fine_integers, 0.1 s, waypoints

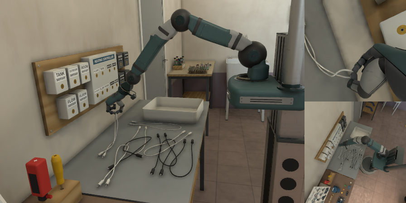R 733 9 140, 11 -28 -95, 92 39 -1, 0, tips 17 35 106, 20 48 107, 7 44 65. Base. Camera 173 1135 566, 28 -92 -28, -96 -28 -5
73318,934,13997,15812,24028,-2565,0,1722,3489,10637,1973,4773,10692,668,4438,6484,0,0,0

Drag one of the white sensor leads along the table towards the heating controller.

73935,-973,11663,16077,23861,-2587,0,1817,3798,10536,2025,4453,10489,649,4452,6474,-3,0,1
